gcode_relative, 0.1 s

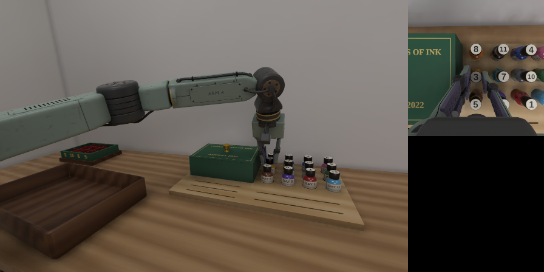R 814 -447 70, 37 -1 -93, -2 -100 0, 22. Base. Camera 184 -497 293, 89 39 -23, 38 -92 -6

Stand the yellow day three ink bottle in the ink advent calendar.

G91 G1 X0.1 Y2.2 Z21.9 A0.0 B0.0 C0.0 S12.9
